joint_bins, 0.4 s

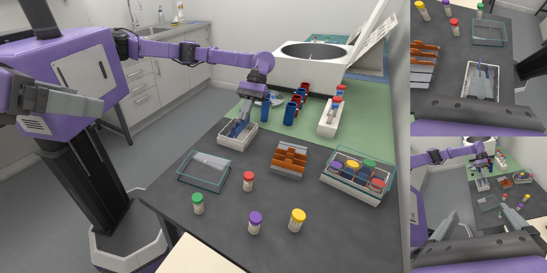R joints 143 108 74 135 105 89 -54, 350 -246 337, 36 74 -57, 91 -40 6, 94. L joints 73 34 109 61 85 104 -117, 590 130 98, -21 -67 -71, -95 31 0, 1. Torso joints 714. Camera 643 -482 482, -25 76 -61, 96 26 -6

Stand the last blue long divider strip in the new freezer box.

128 126 127 127 128 127 128 255 126 126 127 123 128 126 125 0 128
